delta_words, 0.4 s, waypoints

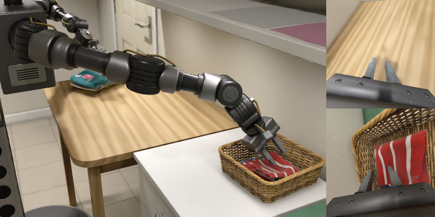R 343 620 1020, 60 80 5, -69 55 -48, 40. L -282 568 1720, 56 72 -41, -80 33 -51, 26. Camera 691, -1 40 91, 100 2 0

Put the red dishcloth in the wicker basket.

R left 44 up 73 near 16 tipaway 3 ccw 1 tipright 2
